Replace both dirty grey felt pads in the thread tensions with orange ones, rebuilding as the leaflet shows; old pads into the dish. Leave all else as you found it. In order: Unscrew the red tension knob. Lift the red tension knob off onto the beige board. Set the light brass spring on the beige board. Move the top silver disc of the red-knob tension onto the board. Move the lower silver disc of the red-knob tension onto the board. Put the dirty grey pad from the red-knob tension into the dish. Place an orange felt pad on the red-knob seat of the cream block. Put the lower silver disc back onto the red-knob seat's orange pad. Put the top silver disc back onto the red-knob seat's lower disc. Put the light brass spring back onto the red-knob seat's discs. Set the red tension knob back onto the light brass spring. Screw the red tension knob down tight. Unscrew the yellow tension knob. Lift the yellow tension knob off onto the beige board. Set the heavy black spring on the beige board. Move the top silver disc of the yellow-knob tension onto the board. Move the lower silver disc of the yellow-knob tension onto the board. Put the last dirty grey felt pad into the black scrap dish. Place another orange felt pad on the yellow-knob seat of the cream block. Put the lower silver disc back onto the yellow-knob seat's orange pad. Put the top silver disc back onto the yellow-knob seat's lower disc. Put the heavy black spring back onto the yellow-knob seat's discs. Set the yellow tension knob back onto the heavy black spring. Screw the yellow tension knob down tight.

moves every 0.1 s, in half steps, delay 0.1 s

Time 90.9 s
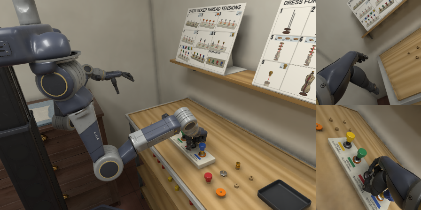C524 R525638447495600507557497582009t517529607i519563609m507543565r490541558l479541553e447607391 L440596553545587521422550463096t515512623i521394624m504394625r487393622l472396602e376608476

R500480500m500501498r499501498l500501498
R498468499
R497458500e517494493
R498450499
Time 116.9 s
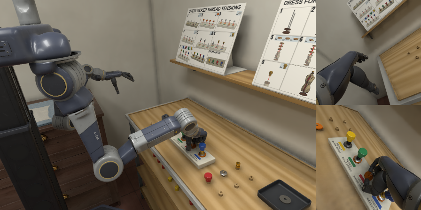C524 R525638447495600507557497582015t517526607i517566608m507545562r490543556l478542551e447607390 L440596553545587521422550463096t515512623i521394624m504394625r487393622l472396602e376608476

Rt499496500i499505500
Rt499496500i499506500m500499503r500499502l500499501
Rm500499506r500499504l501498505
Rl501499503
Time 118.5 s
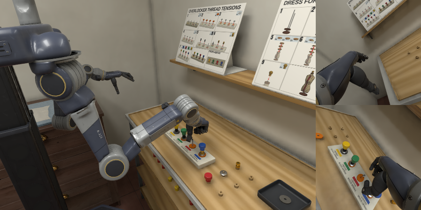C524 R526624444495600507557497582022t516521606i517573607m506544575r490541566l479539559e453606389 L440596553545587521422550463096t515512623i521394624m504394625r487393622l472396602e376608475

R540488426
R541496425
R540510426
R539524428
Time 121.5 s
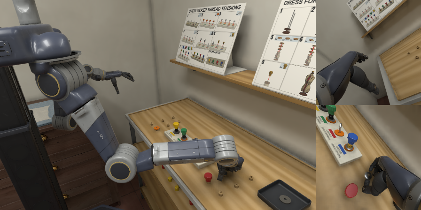C524 R547642406495600507557497582013t517527606i517566608m506544575r490540567l478539560e462601382 L440596553545587521422550463096t515512623i521394624m504394625r487393622l472396602e376608475

Rt501502500i501495500
Ri501495500
Rt500497500i500499500
Rt500502499i500497498m500500498r500500498l501500499
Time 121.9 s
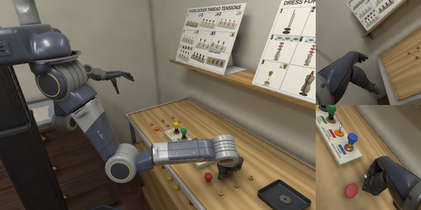C524 R547642406495600507557497582011t517528606i518563608m506544575r490540567l478539560e462601382 L440596553545587521422550463096t515512623i521394624m504394625r487393622l472396602e376608475

Ri501496497m500500497r500500497l501500497
Rt500502499i501497498m500500497
Rt500504498i501494498m500500497r500500497l500500497
Rt500504498m500500497r500500497
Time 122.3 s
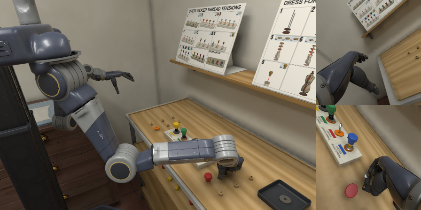C524 R547642406495600507557497582010t518529606i518563608m507544572r490540564l479539557e462601382 L440596553545587521422550463096t515512623i521394624m504394625r487393622l472396602e376608475

Rt500505498i501493497m500500497l500501498
Rt500506498i501492497m500500497r500501497l501501498
hold
Rt500507497i501491496m500500497r500501498l500501498
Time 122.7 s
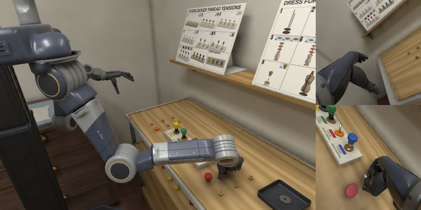C524 R547642406495600507557497582010t518529607i518563608m507544568r490541560l479540554e462601381 L440596553545587521422550463096t515512623i521394624m504394625r487393622l472396602e376608475

R500498500
R500494500t501508496i502490495m500500497r500501498l500501498
R499488502
R497480500
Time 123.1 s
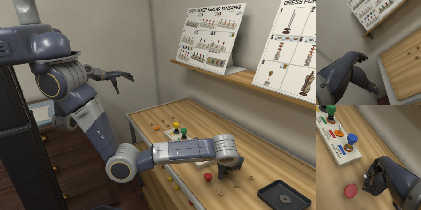C524 R548641406495600507557497582010t518529607i518563608m507544565r490542558l478541553e462601381 L440596553545587521422550463096t515512623i521394624m504394625r487393622l472396602e376608475

R497472500t500509495i502489495m500501498r500501498l500501499
R498464499
R497460503
R489462519
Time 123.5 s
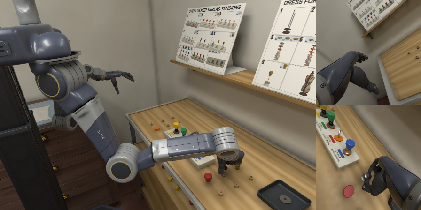C524 R547635406495600507557497582010t518529607i518563608m507545563r490542556l478542551e463600381 L440596553545587521422550463096t515512623i521394624m504394625r487393622l472396602e376608475

R477462539
R467460554e485508505
R461456564
R460462568
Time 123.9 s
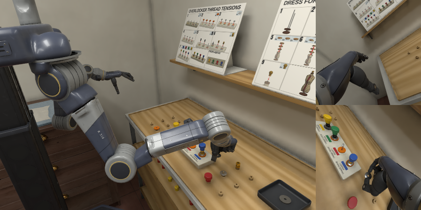C524 R541625418495600507557497582010t518529607i518563608m507545563r490543556l478542551e460602383 L440596553545587521422550463096t515512623i521394624m504394625r487393622l472396602e376608475

R460472571
R459484573
R457498574
R457508574
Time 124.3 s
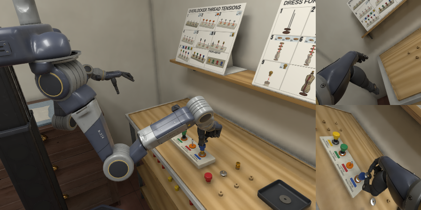C524 R532621434495600507557498582010t518529607i518563608m507545563r490543556l478542551e456604387 L440596553545587521422550463096t515512623i521394624m504394625r487393622l472396602e376608475

R460512568
R467516554
R478516534
R488512516
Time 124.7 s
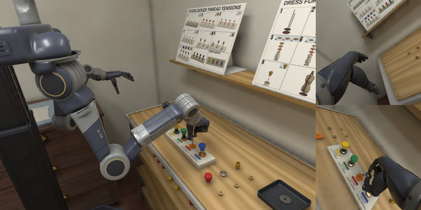C524 R526624445495600507557498582010t518529607i518563608m507545563r490543556l478542551e453605389 L440596553545587521422550463096t515512623i521394624m504394625r487393622l472396602e376608475

R495506506
R497502500
R497500500
hold
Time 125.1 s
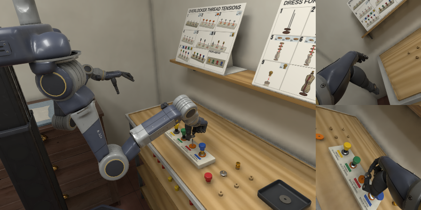C524 R525626447495600507557497582010t518529607i518563608m507545563r490543556l478542551e451606390 L440596553545587521422550463096t515512623i521394624m504394625r487393622l472396602e376608475

hold
R498500499
R500508497
R500516497
R501518498
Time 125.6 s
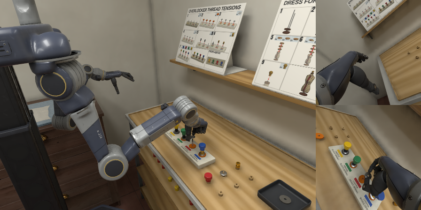C524 R525628447495600507557497582010t518529607i518563608m507545563r490543556l478542551e451606390 L440596553545587521422550463096t515512623i521394624m504394625r487393622l472396602e376608475

R500518500
R498522499
R498526499
R498528499
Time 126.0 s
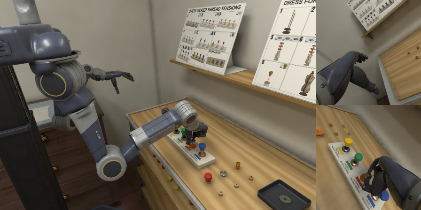C524 R525633447495600507557497582010t518529607i518563608m507545562r490543556l478542551e449607390 L440596553545587521422550463096t515512623i521394624m504394625r487393622l472396602e376608475

R497528500
R498520499
R498512499
hold
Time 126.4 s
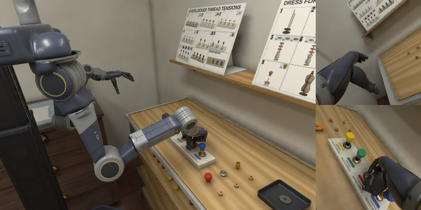C524 R525638447495600507557497582010t518529607i518563608m507545563r490543556l478542551e447607390 L440596553545587521422550463096t515512623i521394624m504394625r487393622l472396602e376608475

hold
hold
Rt499505498i501494498
Rt500499500i500499500
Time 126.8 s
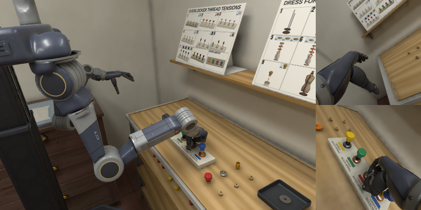C524 R525638447495600507557497582010t518529607i518563608m507545562r490543556l478542551e447607390 L440596553545587521422550463096t515512623i521394624m504394625r487393622l472396602e376608475

Rt500498500i500502500
R498498499t500497500i500503500
Rt500496500i500505500
Rt499497500i499506500m500499505r500499502l501498503
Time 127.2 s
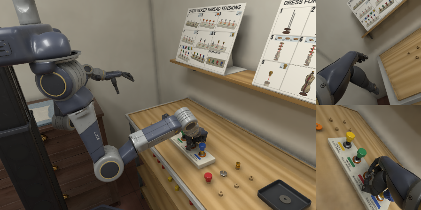C524 R525638447495600507557497582015t518526607i518566609m507545563r490543556l478542551e447607390 L440596553545587521422550463096t515512623i521394624m504394625r487393622l472396602e376608475

Ri499504499m500499506r500498506l500499503
Rm500500506r500500505l501498505
R498496499m500500506r500499503l500499502
R498494499m500500505r500500502l500500502
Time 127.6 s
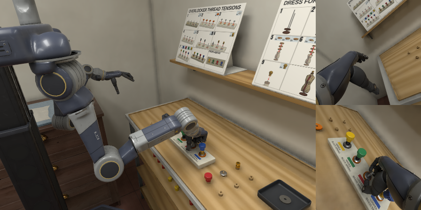C524 R525638447495600507557497582018t517524607i517570608m507544570r490541562l479540556e447607390 L440596553545587521422550463096t515512623i521394624m504394625r487393622l472396602e376608475

R500488500m500499504r500500502l500500502
R500482500r500500502
R497476500m500500501r500500502l500500502
R497468500r500500502
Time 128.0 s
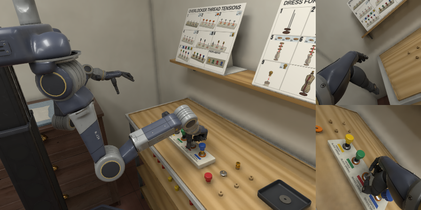C524 R525635447495600507557497582018t517524607i517570608m507543573r490541564l478540557e448607390 L440596553545587521422550463096t515512623i521394624m504394625r487393622l472396602e376608475

R498462499r500500502l500500501
R500460497r500499501
R506462487r500499501
R516466469l500499501
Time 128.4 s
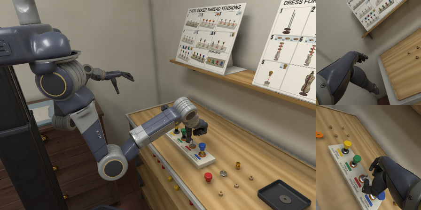C524 R525627447495600507557497582018t517524607i517570608m507544574r490540566l478540559e450606390 L440596553545587521422550463096t515512623i521394624m504394625r487393622l472396602e376608475

R526472448l501499501
R535478432
R538488425
R540498423
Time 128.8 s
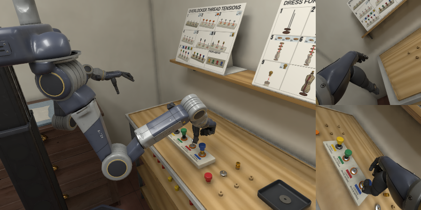C524 R532621434495600507557497582018t517524607i517570608m507544574r490540566l479539560e455604388 L440596553545587521422550463096t515512623i521394624m504394625r487393622l472396602e376608475

R540512426
R539524428
R536532431
R533536434e515490476
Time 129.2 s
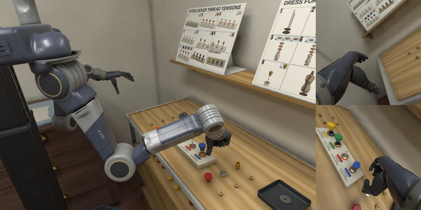C524 R541625418495600507557497582018t517524607i517570608m507544574r490540566l479539560e460602384 L440596553545587521422550463096t515512623i521394624m504394625r487393622l472396602e376608475

R529532445
R521524460
R512516476
R503508490
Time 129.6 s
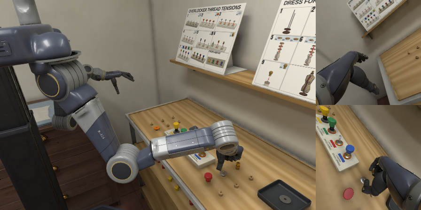C524 R547632407494600507557497582018t517524607i517570608m507544574r490540566l479539560e463600380 L440596553545587521422550463096t515512623i521394624m504394625r487393622l472396602e376608476

R500502497
hold
hold
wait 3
R496498502
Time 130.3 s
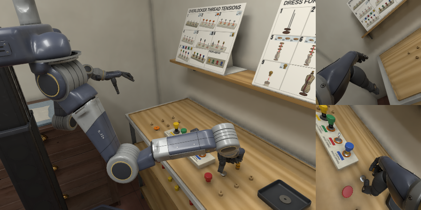C524 R547633406495600507557497582018t517524607i517570608m507544574r490540566l479539560e464600380 L440596553545587521422550463096t515512623i521394624m504394625r487393622l472396602e376608476

hold
hold
R497508500
R496518502
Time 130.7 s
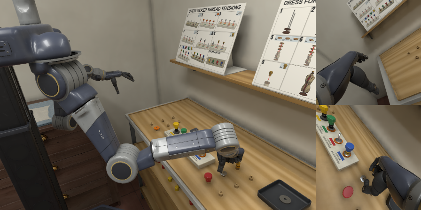C524 R547633407495600507557497582018t517524607i517570608m507544574r490540566l479539560e463600380 L440596553545587521422550463096t515512623i521394624m504394625r487393622l472396602e376608476

R496528502
R497534500
R498530499
R500522500
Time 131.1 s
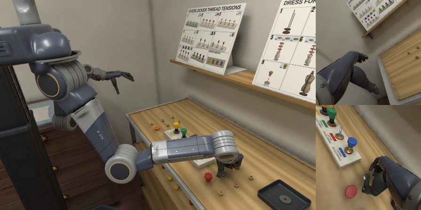C524 R547640407495600507557497582018t517524607i517570608m507544574r490540566l479539560e462601381 L440596553545587521422550463096t515512623i521394624m504394625r487393622l472396602e376608476

R499514502
R497508500
hold
hold
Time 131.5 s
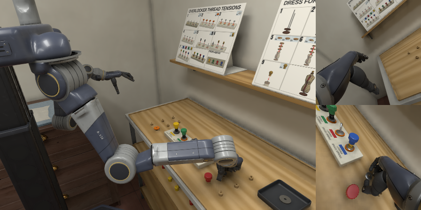C524 R547643407495600507557497582018t517524607i517570608m507544574r490540566l479539560e462601381 L440596553545587521422550463096t515512623i521394624m504394625r487393622l472396602e376608476

hold
Rt501505499i501495500
R498498499
Ri500495500
Rt500502500i500495500
Ri501495500
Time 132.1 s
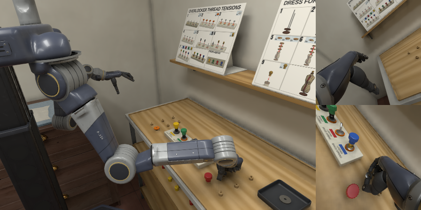C524 R547643407495600507557497582011t518528606i518565608m507544574r490540566l479539560e462601381 L440596553545587521422550463096t515512623i521394624m504394625r487393622l472396602e376608476

Rt499498500i500499500
Rt500501498i501497498m500500499r500500499l500500499
Rt500505497i501494496m500500497r500500497l500500497
Ri501494497
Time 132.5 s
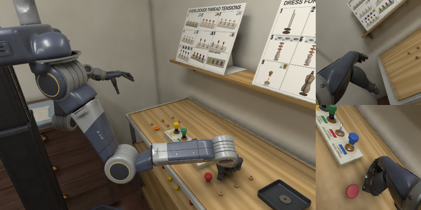C524 R547643407495600507557497582011t517528606i518563608m507544574r490540566l479539559e462601381 L440596553545587521422550463096t515512623i521394624m504394625r487393622l472396602e376608476

Rt500507498i501492497m500500497r500500497
Rt500507497i501491496m500500497r500500497l501500498
Rt501508497i502490496m500500497l501501498
Ri502489495m500500497r500500497l501501498
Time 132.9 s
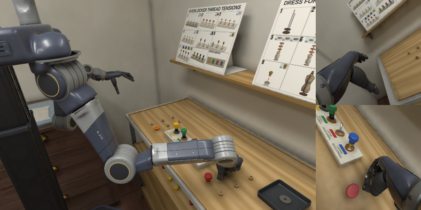C524 R547642407495600507557497582010t518529606i518564608m507544570r491540562l479539556e462601381 L440596553545587521422550463096t515512623i521394624m504394625r487393622l472396602e376608476

Rt500508496m500500497r500500497l500500498
hold
Ri502490495m500500497r499501497l500500498
hold
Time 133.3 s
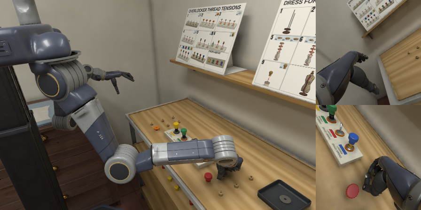C524 R547642407495600507557497582010t518529607i518563608m507544566r491540559l479540554e462601381 L440596553545587521422550463096t515512623i521394624m504394625r487393622l472396602e376608476

R500498500
R500492500m500501498r500501499l500501499
R499484502
R497474500
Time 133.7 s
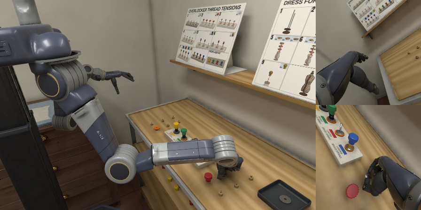C524 R547642407495600507557497582010t518529607i518563608m507544563r490541557l479541552e462601381 L440596553545587521422550463096t515512623i521394624m504394625r487393622l472396602e376608476

R498466499r500501499l500501499
R498460499
R494458510
R483460525r499502499
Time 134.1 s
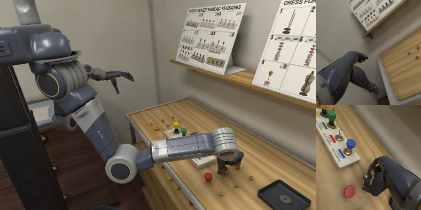C524 R547635407495600507557497582010t518529607i518563608m507545563r490542556l478542551e463600381 L440596553545587521422550463096t515512623i521394624m504394625r487393622l472396602e376608476

R473460543
R466458558
R461460567
R461466570
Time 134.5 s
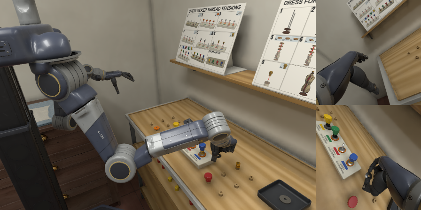C524 R542626416495600507557497582010t518529607i518563608m507545563r489543556l478542551e461602383 L440596553545587521422550463096t515512623i521394624m504394625r487393622l472396602e376608476

R460476571500500500500
R457490574
R457502574
R459510573
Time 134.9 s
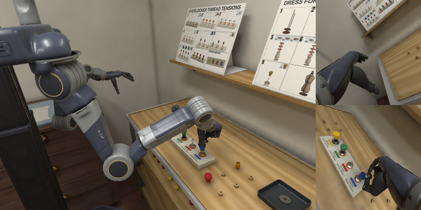C524 R533621432495600506557497582010t518529607i518563608m507545563r489543555l478542551e457604387 L440596553545587521422550463096t515512623i521394624m504394625r487393622l472396602e376608476

R463514561
R474516546
R484516528
R492510512
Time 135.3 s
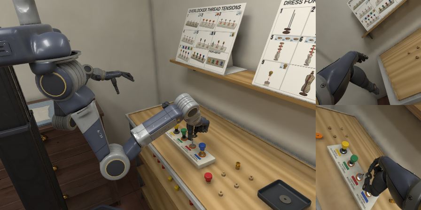C524 R526624445495600506557498582010t518529607i518563608m507545563r489543555l478542551e452606390 L440596553545587521422550463096t515512623i521394624m504394625r487393622l472396602e376608476

R495504503
hold
hold
hold
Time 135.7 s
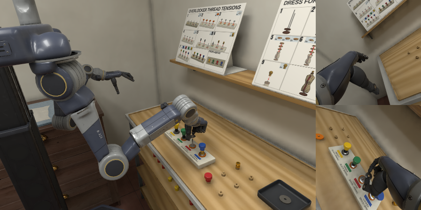C524 R525626447495600507557497582010t518529607i518563608m507545563r489543555l478542551e451606390 L440596553545587521422550463096t515512623i521394624m504394625r487393622l472396602e376608476

hold
hold
R500500497
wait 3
R497508500
R497516500
